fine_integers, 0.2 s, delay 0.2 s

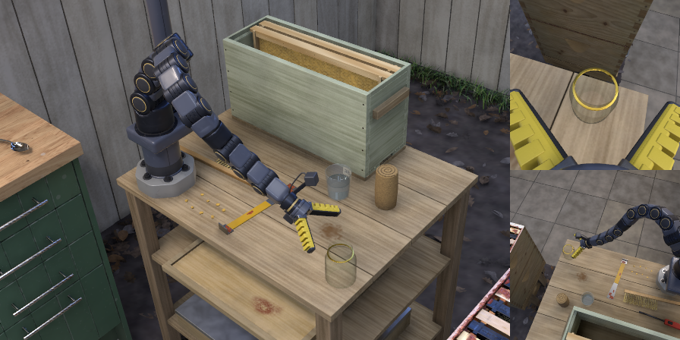R 563 7 127, 83 20 -53, 23 -97 0, 88. Camera 1282 -848 1178, -58 54 -61, 72 69 -8
56251,695,12746,-26348,-3071,-14629,8810

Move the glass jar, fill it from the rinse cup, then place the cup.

56513,723,11786,-26349,-3043,-14612,8804
